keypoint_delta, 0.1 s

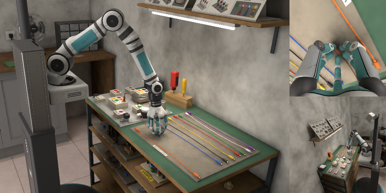R 92 791 1409, 10 98 -15, -53 18 83, 27, tips 0 -21 146, 20 -7 147, 13 17 146, -13 17 146, -20 -6 147. Base. Camera 817, 1 38 92, 100 -2 0

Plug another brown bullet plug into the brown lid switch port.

R500501499503500497499502505t500500500i500500500m500500500r500500500l500500500
